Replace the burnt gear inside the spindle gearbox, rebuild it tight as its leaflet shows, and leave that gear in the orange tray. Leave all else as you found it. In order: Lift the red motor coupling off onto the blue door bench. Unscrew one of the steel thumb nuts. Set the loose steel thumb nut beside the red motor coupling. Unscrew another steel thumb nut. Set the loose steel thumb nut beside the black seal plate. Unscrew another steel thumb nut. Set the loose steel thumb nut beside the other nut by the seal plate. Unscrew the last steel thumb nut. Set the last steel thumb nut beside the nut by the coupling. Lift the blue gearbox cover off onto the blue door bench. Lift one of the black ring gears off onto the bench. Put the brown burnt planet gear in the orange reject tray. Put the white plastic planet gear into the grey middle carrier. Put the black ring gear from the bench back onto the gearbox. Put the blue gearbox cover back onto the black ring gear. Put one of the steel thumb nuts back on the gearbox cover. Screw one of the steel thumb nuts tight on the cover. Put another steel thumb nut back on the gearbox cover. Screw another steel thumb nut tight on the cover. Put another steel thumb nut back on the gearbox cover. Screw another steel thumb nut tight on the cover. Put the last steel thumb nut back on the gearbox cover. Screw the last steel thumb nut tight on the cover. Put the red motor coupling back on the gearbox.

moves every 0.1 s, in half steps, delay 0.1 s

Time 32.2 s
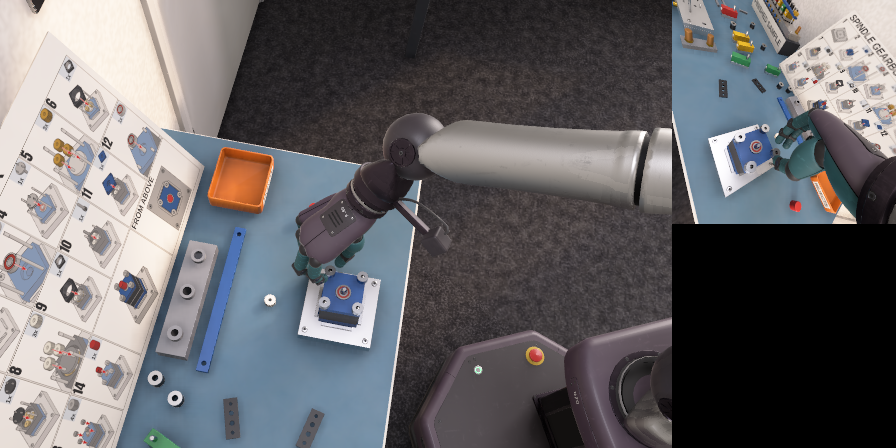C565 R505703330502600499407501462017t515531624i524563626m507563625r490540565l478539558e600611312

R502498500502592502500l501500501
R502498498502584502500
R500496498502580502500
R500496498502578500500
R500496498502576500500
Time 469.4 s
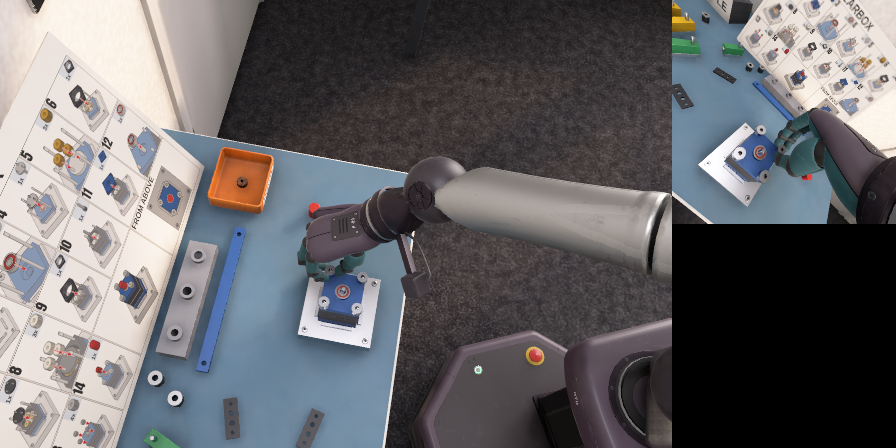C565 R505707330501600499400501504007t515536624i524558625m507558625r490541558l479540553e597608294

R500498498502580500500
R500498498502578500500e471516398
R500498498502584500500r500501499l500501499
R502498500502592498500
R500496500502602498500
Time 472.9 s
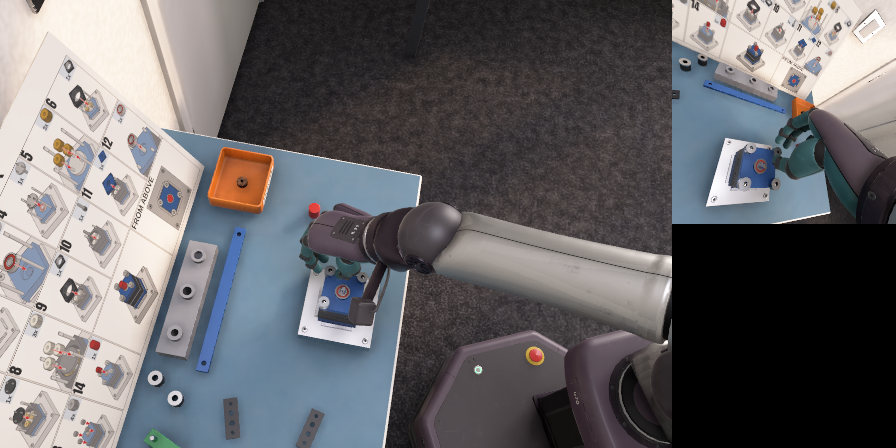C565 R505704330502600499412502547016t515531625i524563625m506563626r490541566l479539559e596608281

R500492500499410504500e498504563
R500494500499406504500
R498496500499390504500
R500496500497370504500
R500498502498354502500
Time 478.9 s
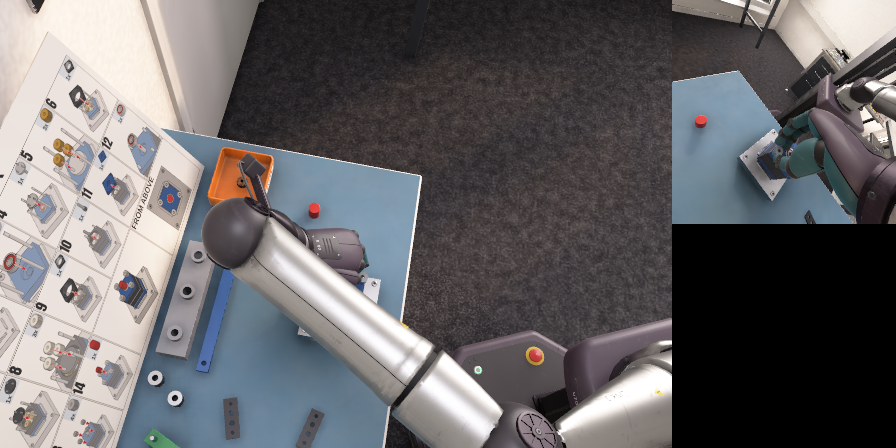C565 R505705330500600500597500522013t514533624i524561625m506561625r490541556l478541551e546654264

R502494498500362500500r500499506l500499503
R502498498500348498500l500498506
R502498500502342498500
R502500500502342498500r500500502
R504500501502342500500r500500502l501500502
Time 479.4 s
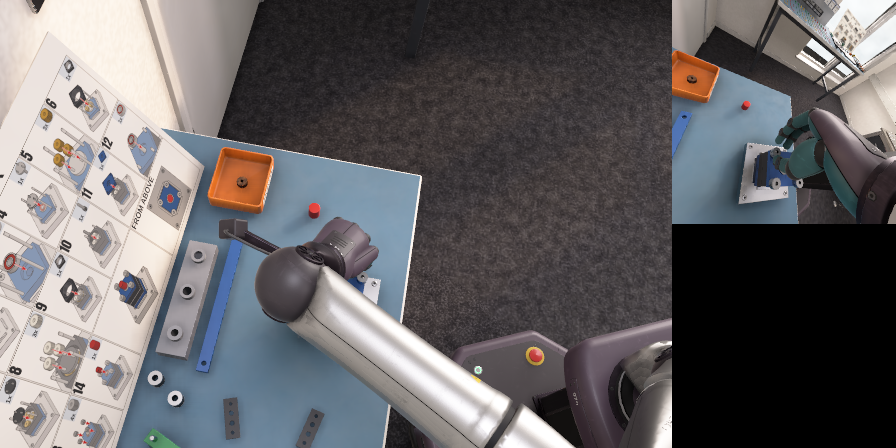C565 R504703330499600499545501589016t514531624i524562625m506562625r490540562l478539556e563640249

R502502498502346500500t501500500r500500502l501500502
R502502498502356500500r500500502
R502502498502368502500r500500502l500500502
R502500500502384502500r500500502
R502496500501398504500
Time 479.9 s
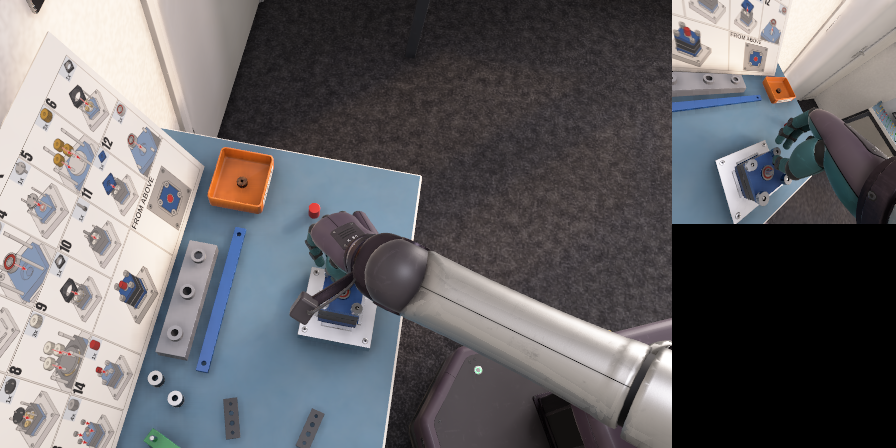C565 R505704330502600499445502583016t515531624i524562625m506562625r490540565l479539559e588615263

R502494500501410504500
R502492500501416504500
R502494502501416504500
R502494502499412504500
R500494502499410504500
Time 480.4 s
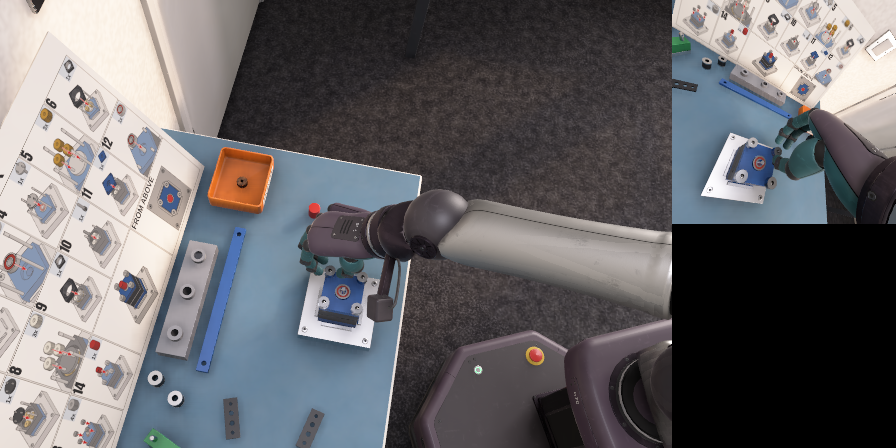C565 R505704330502600500405502532016t515531624i524562625m506562625r490540566l478539560e598608287

R500496500498402502500e472514558
R500496500498382502500
R500496500498362502500
R500498502495350503500
R502498502495344503500
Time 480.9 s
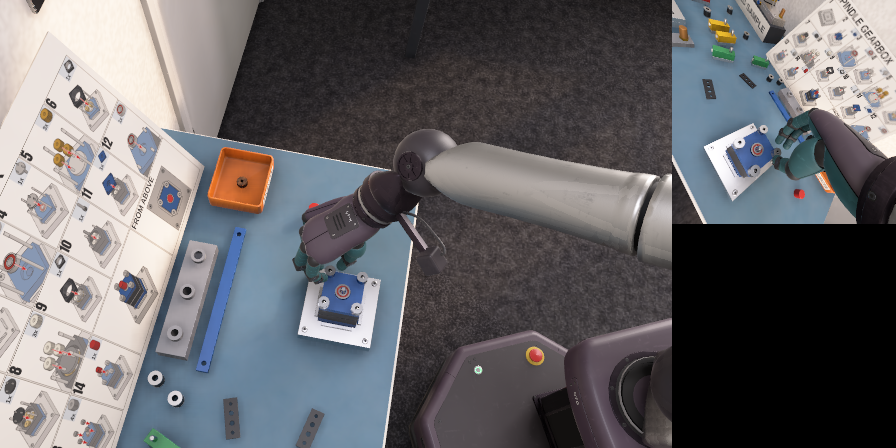C565 R505703330502600501409502459016t515531624i524562625m506562625r490540566l478539560e592611300

R502500502496342501500
R504498503496342499500
R504500503496342499500
R504500503498342498500e406582530
R504500503498342498500
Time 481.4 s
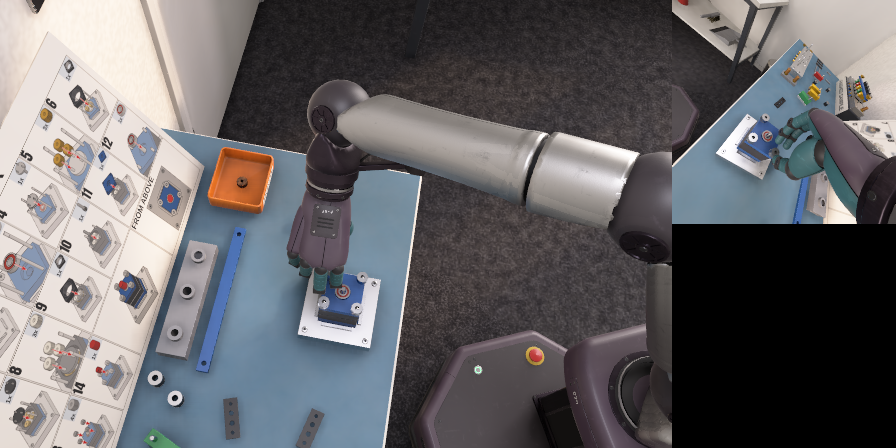C565 R504703330499600501496501400016t515531624i524562625m506562625r490540566l478539560e574624316

R504502501498358498500
R502514500498402498500
R502522498
R502520500
R502512498
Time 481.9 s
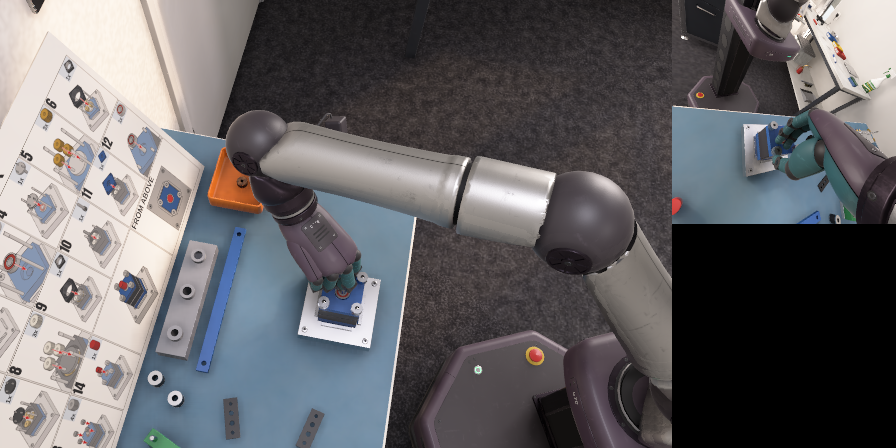C565 R505705330499600500573500431016t515531624i524562625m506562625r490540566l478539560e562635316

R502504498
hold
hold
Rm501501500
hold
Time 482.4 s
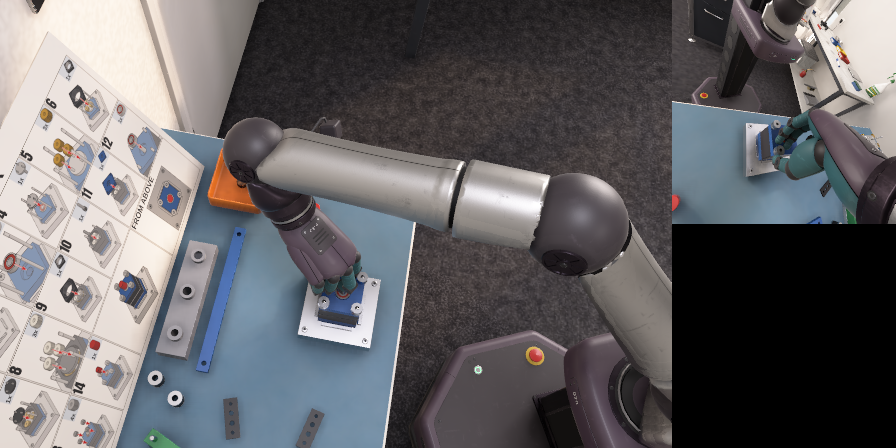C565 R505706330500600500574500433016t515531624i524562625m506562625r490540566l478539560e561635316

Rt500505500i500496500m500495500
Rm500496500
Rt500505500m500495500
Rt500499500i499496500m500495500
Rt500504499i499499500m500499500
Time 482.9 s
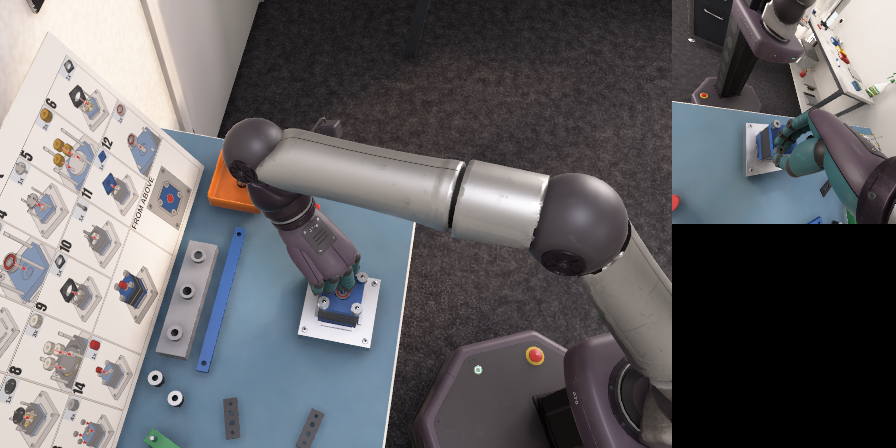C565 R505706330500600500574500433010t515534625i524559625m507558625r490540566l478539560e561635316

R502500500500500500500t501509497i499498499m499497498r500500498l501500498
Rt501513496i499497498m499497497r500500497
Rt501511497l501500497
R502498500500518500500i499495499m500495498r500500497l501500497
R504500499500560500500r500500497
R504500499500604500500l500500498e541464508
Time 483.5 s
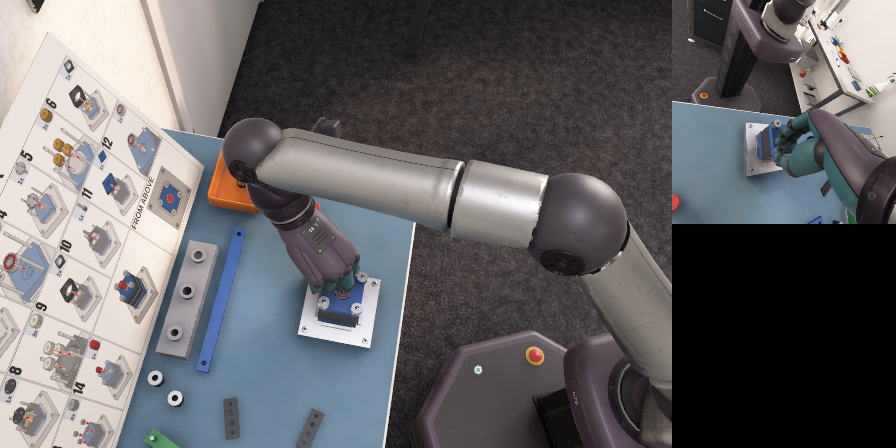C565 R505707330500600500573500432008t515536624i524559625m506558625r490540563l479539557e561635316

R504500499500632500500r500500497l500500498
R504500501500644500500
R504500499500650500500m500496499r500501497l500501498
R504500499500650502500
R504498499500650502500
